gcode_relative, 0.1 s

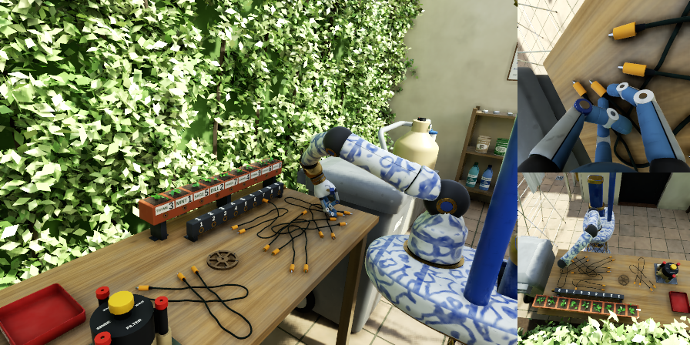R 458 -224 17, -51 -20 -84, 78 32 -54, 23, tips 0 29 102, 13 7 146, -13 7 146. Base. Camera -16 976 602, 56 -76 -32, -79 -61 4

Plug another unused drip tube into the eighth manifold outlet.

G91 G1 X-0.1 Y-0.1 Z-0.3 A0.0 B0.0 C0.0 S25.4
M100 (index) 1.1 2.2 1.1
M100 (middle) 0.3 2.5 0.3
